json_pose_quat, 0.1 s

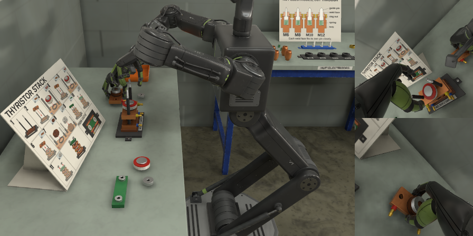R 514 -210 26, -1 -9 -100, 100 3 -1, 47, tips 15 15 125, 23 78 126, 6 77 125, -11 43 56, -22 42 51. L 431 6 187, 0 13 -99, -100 1 0, 67, tips 15 -6 124, 24 -87 125, 6 -88 126, -10 -40 66, -21 -39 59. Base. Camera 290 1220 755, -3 -86 -51, -100 3 2
{"right": {"position": [0.514, -0.210, 0.026], "rotation": [0.030, 0.696, 0.717, -0.035], "gripper": 0.047, "thumb": [0.015, 0.015, 0.125], "index": [0.023, 0.078, 0.126], "middle": [0.006, 0.077, 0.125], "ring": [-0.011, 0.043, 0.056], "little": [-0.022, 0.042, 0.051]}, "left": {"position": [0.431, 0.006, 0.187], "rotation": [0.048, -0.702, 0.709, 0.047], "gripper": 0.067, "thumb": [0.015, -0.006, 0.124], "index": [0.024, -0.087, 0.125], "middle": [0.006, -0.088, 0.126], "ring": [-0.010, -0.040, 0.066], "little": [-0.021, -0.039, 0.059]}, "base": [0.000, 0.000, 0.000]}

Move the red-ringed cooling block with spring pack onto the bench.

{"right": {"position": [0.515, -0.210, 0.019], "rotation": [0.031, 0.695, 0.717, -0.035], "gripper": 0.033, "thumb": [0.018, 0.058, 0.110], "index": [0.022, 0.053, 0.120], "middle": [0.005, 0.055, 0.118]}, "left": {"position": [0.431, 0.006, 0.135], "rotation": [0.047, -0.702, 0.709, 0.047]}}
